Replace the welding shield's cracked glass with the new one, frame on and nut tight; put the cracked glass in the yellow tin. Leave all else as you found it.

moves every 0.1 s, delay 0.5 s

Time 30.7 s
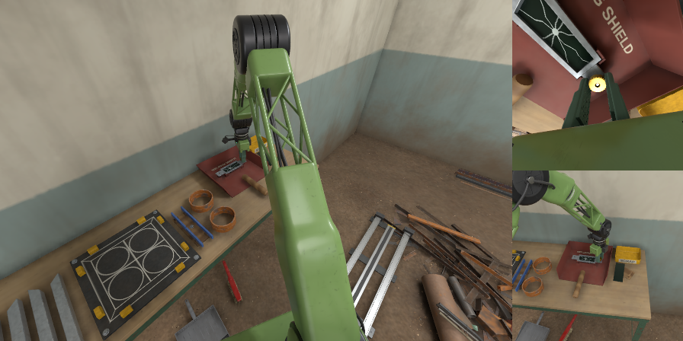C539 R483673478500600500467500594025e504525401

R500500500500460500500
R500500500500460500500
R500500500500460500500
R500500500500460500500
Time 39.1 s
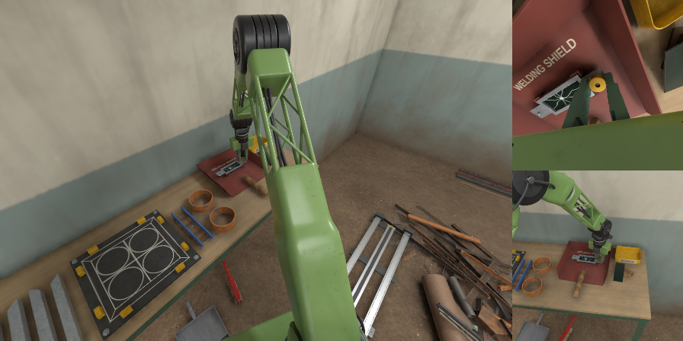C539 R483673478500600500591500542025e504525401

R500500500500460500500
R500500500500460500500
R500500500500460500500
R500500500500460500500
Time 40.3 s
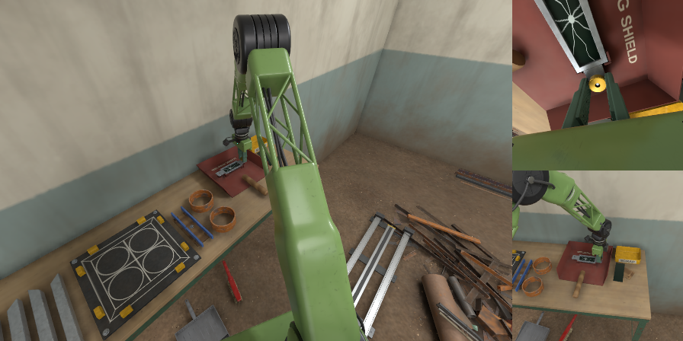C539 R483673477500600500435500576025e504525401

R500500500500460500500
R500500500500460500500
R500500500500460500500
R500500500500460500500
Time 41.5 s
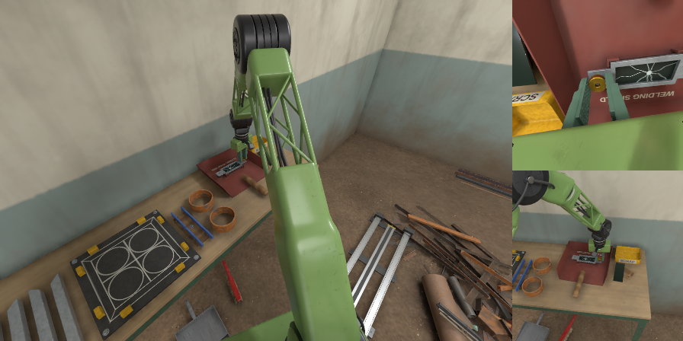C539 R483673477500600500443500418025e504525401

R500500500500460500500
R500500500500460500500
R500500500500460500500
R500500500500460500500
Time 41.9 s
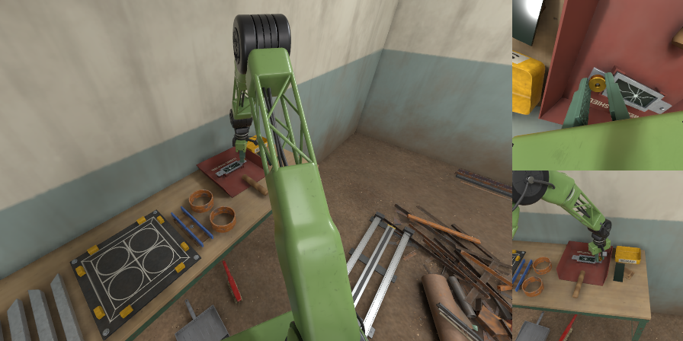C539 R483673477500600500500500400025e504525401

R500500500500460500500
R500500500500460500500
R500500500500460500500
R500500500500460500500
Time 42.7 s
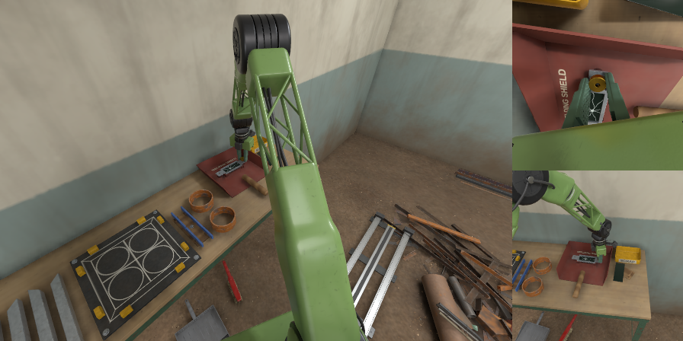C539 R483673477500600500594500466025e504525401

hold
hold
R500500500500517500500
R500500500500534500500
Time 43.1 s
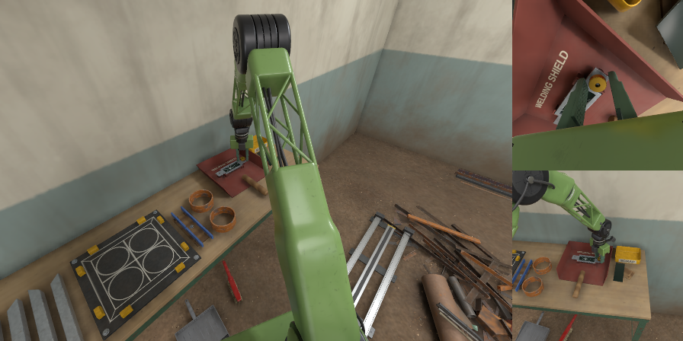C539 R483673477500600500600500509033e504525401

R500500500500540500500
R500500500500540500500
R500500500500540500500
R500500500500540500500
R500500500500540500500
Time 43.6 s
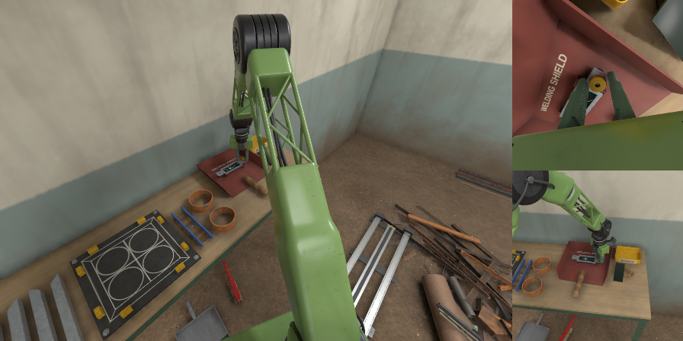C539 R483673477500600500600500491033e504525401

R500500500500540500500
R500500500500540500500
R500500500500540500500
R500500500500540500500
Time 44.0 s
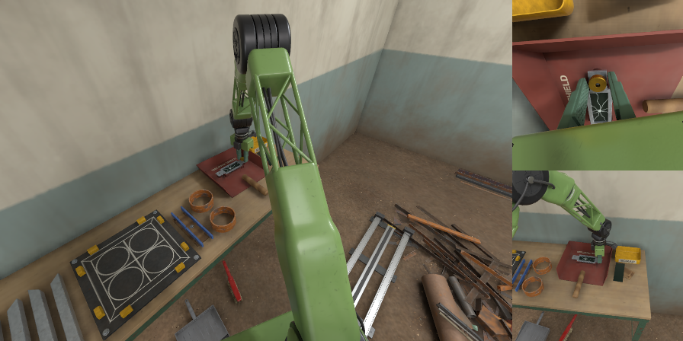C539 R483673477500600500577500436033e504525401

R500500500500540500500
R500500500500540500500
R500500500500540500500
R500500500500540500500
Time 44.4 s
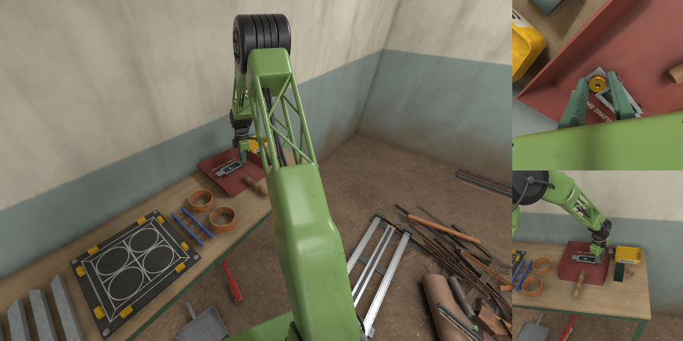C539 R483673477500600500526500404033e504525401

R500500500500540500500
R500500500500540500500
R500500500500540500500
R500500500500540500500
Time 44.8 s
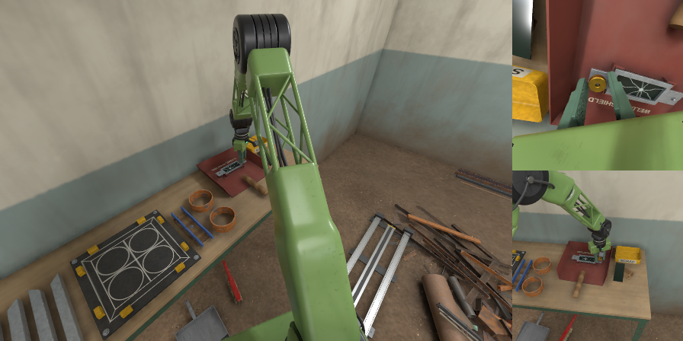C539 R483673477500600500467500406033e504525401

R500500500500540500500
R500500500500540500500
R500500500500539500500
R500500500500539500500
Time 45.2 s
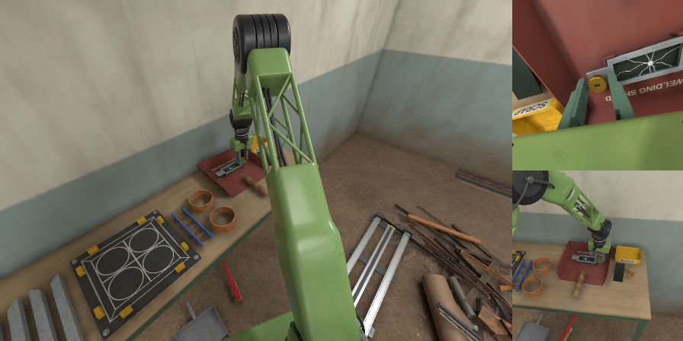C539 R483673477500600500419500442033e504525401

R500500500500540500500
R500500500500540500500
R500500500500540500500
R500500500500540500500
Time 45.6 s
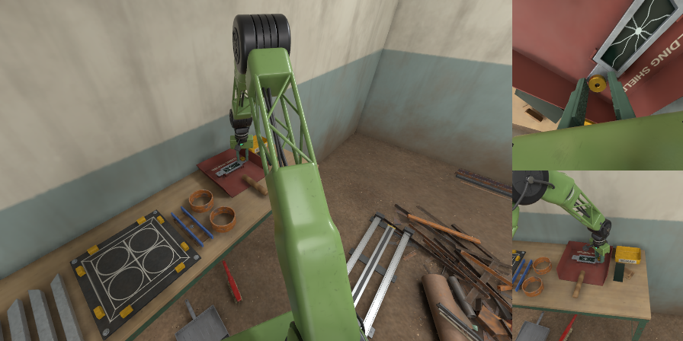C539 R483673477500600500400500491033e504525401

R500500500500540500500
R500500500500540500500
R500500500500540500500
R500500500500540500500
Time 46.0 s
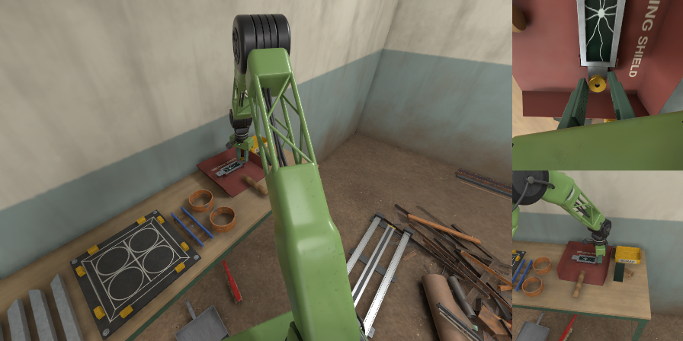C539 R483673477500600500417500555033e504525401

R500500500500540500500
R500500500500540500500
R500500500500540500500
R500500500501540500500
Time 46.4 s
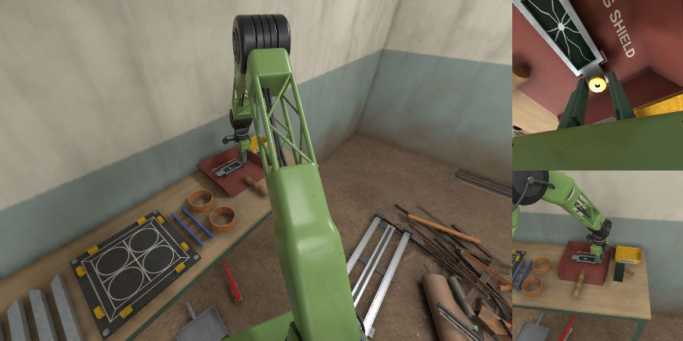C539 R483673477500600500463500593033e504525401

R500500500501540500500
R500500500500540500500
R500500500500540500500
R500500500500537500500
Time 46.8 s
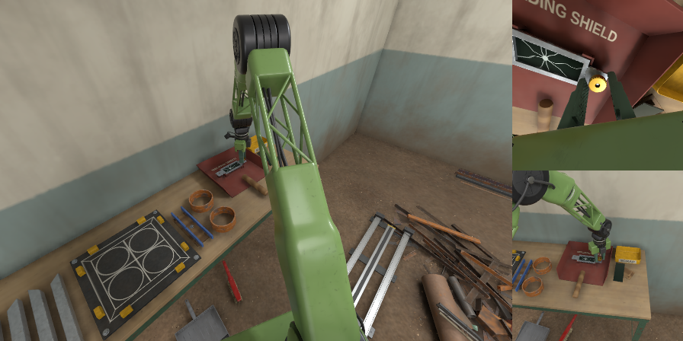C539 R483673477500600499523500597033e504525401

R500499500500523500500
R500500500500508500500
hold
R500500500500500500488
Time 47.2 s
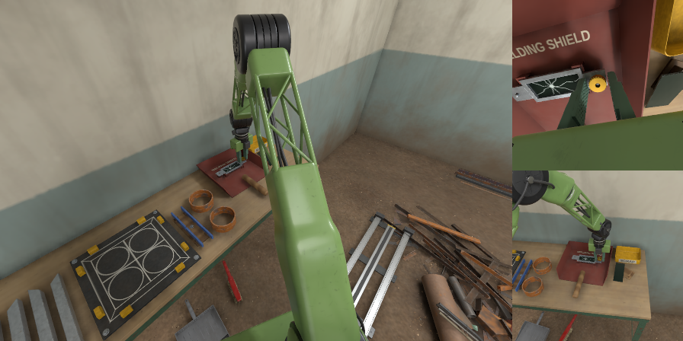C539 R483673477500600500569500572033e504525401

hold
hold
hold
hold
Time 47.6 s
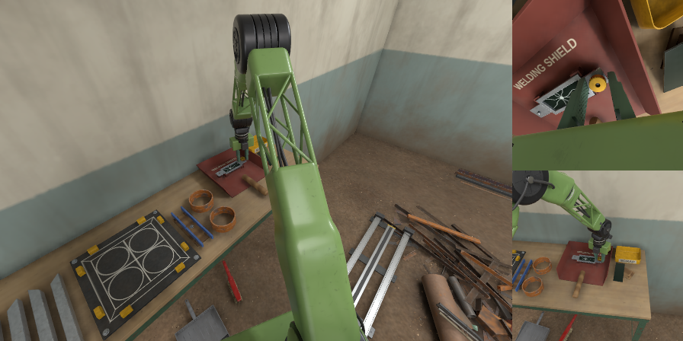C539 R483673477500600500590500543033e504525401

hold
R500500500500483500500
R500500500500466500500
R500500500500460500500
R500500500500460500500
R500500500500460500500
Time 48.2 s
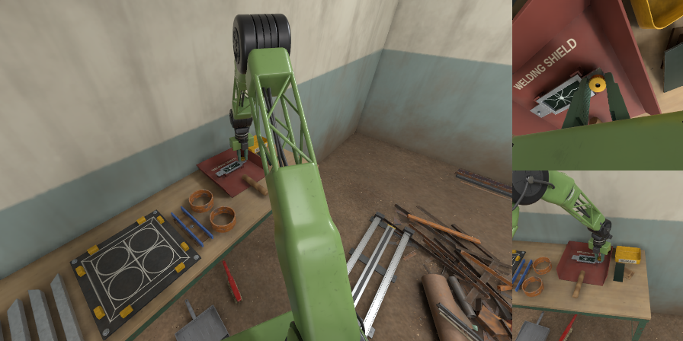C539 R483673477500600500590500543025e504525401

R500500500500460500500
R500500500500460500500
R500500500500460500500
R500500500500460500500
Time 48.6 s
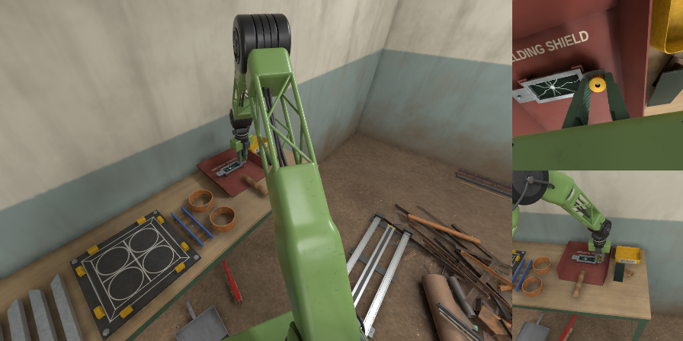C539 R483673477500600500566500575025e504525401

R500500500500460500500
R500500500500460500500
R500500500500460500500
R500500500500460500500
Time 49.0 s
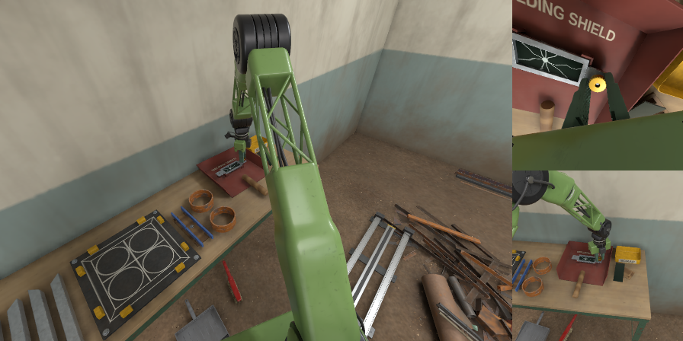C539 R483673477500600500512500599025e504525401

R500500500500460500500
R500500500500460500500
R500500500500460500500
R500500500500460500500
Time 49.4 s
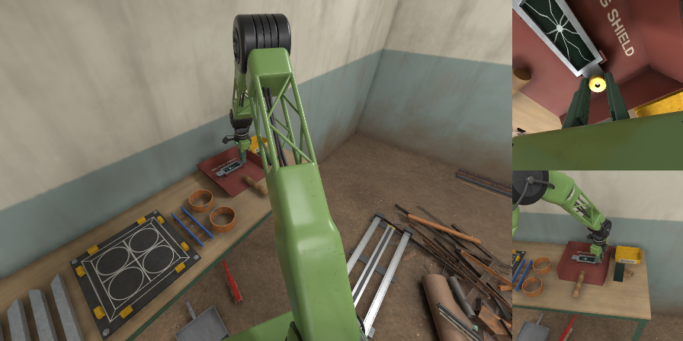C539 R483673477500600500453500588025e504525401

R500500500500460500500
R500500500500460500500
R500500500500460500500
R500500500500460500500
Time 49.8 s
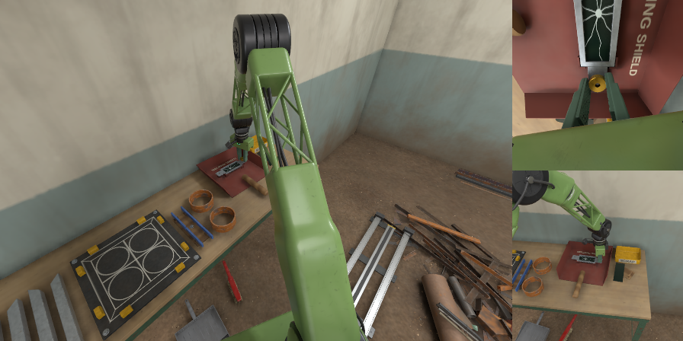C539 R483673477500600500411500546025e504525401

R500500500500460500500
R500500500500460500500
R500500500500460500500
R500500500500460500500
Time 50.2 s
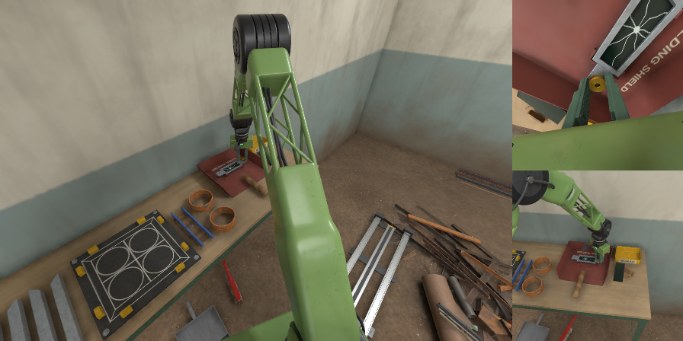C539 R483673477500600500400500494025e504525401

R500500500500460500500
R500500500500460500500
R500500500500460500500
R500500500500460500500
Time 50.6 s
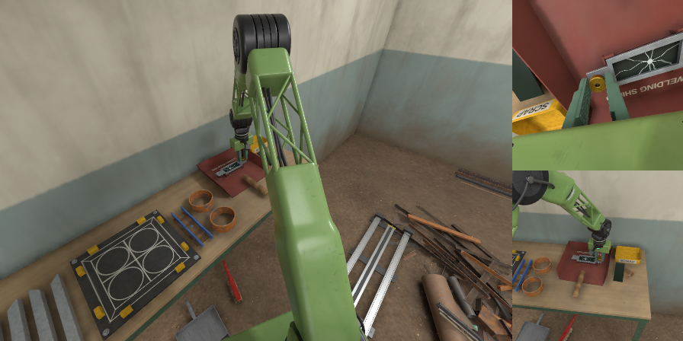C539 R483673477500600500426500433025e504525401

R500500500500460500500
R500500500500460500500
R500500500500460500500
R500500500500460500500
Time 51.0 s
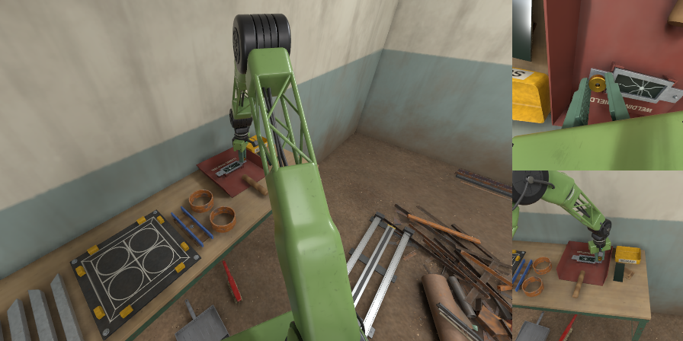C539 R483673477500600500478500402025e504525401

R500500500500460500500
R500500500500460500500
R500500500500460500500
R500500500500460500500
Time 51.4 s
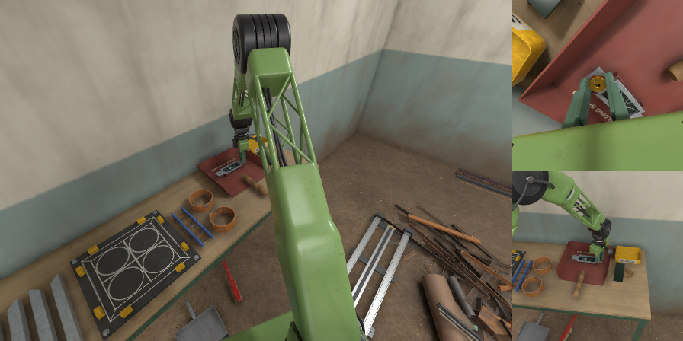C539 R483673477500600500537500407025e504525401

R500500500500460500500
R500500500500462500510
R500500500500477500508
R500500500500492500500
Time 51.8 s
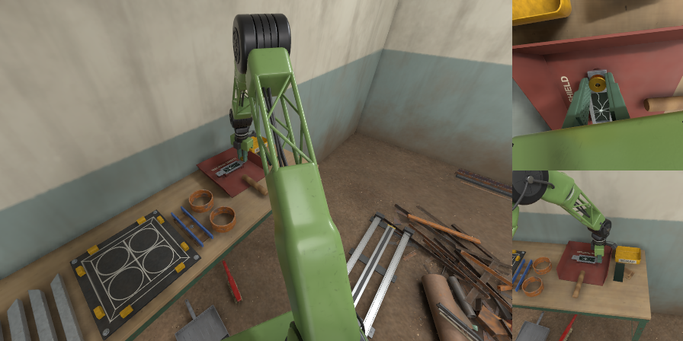C539 R483673477500600500584500445025e504525401

hold
hold
hold
R500500500500518500500
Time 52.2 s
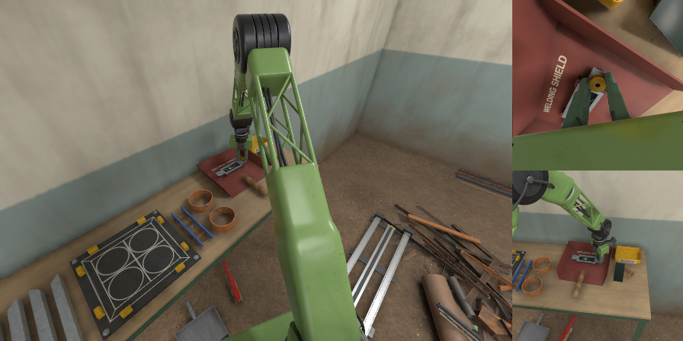C539 R483673477500600500600500502027e504525401

R500500500500535500500
R500500500500541500500
R500500500500541500500
R500500500500541500500
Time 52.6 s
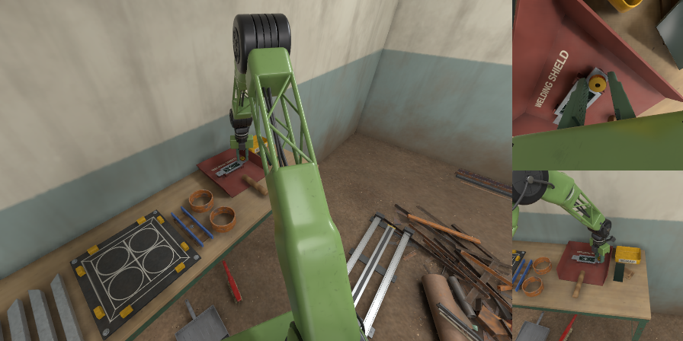C539 R483673477500600500600500509033e504525401

R500500500500541500500
R500500500500541500500
R500500500500541500500
R500500500500541500500
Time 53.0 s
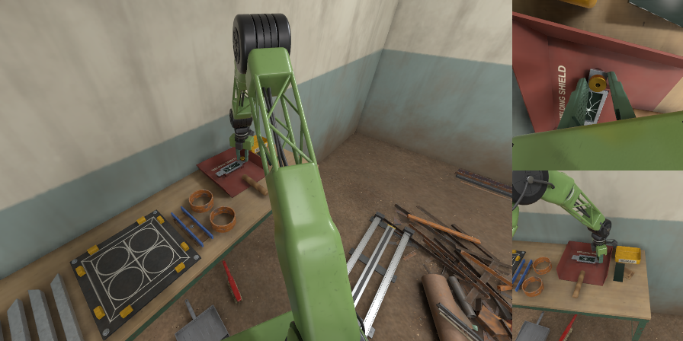C539 R483673477500600500592500460033e504525401

R500500500500540500500
R500500500500539500500
R500500500500539500500
R500500500500540500500
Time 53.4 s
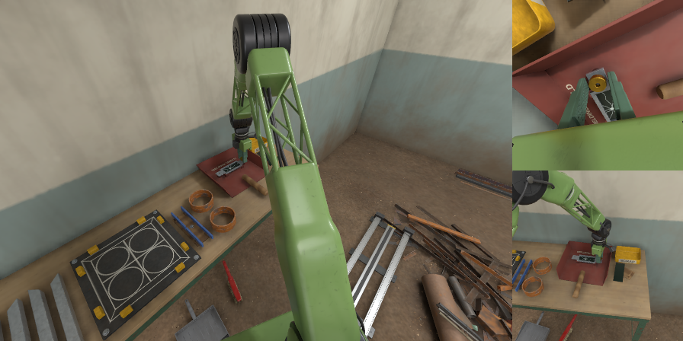C539 R483673477500600500558500419033e504525401

R500500500500540500500
R500500500500540500500
R500500500500540500500
R500500500500539500500
